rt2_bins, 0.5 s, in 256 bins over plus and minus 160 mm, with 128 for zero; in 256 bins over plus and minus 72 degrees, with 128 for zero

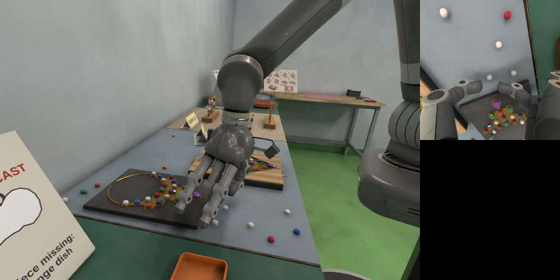R 426 329 833, 1 8 -100, 8 99 8, 28, tips 0 -27 158, 30 122 159, 0 24 160, -30 124 157. Base. Camera 217 747 1134, 50 -80 -33, -84 -54 5

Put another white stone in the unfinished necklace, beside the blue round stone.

0 126 131 125 128 128 128 209 128 128 128 128 128 128 128 128 128 128 128 128 128 128 128
